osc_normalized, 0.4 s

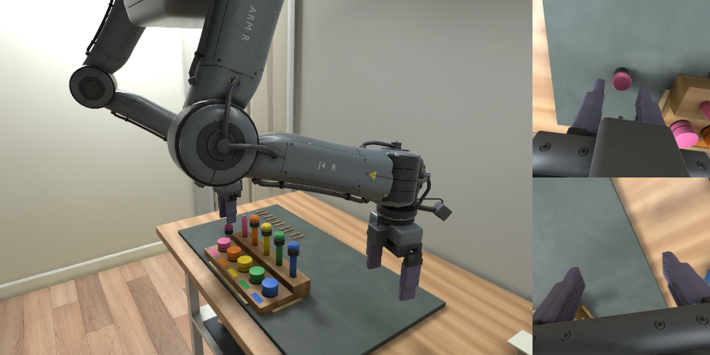R 245 -294 125, 2 0 -100, -26 -97 0, 94. L 155 230 69, 0 0 -100, 0 -100 0, 40. Base. Camera -260 -663 527, 50 80 -32, 85 -53 -1

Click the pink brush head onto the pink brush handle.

[0.000, 0.000, 0.000, 0.000, 0.000, 0.000, -0.99, 0.007, -0.002, -0.173, 0.000, 0.000, 0.000, 0.15, 0.000, 0.000, 0.000]
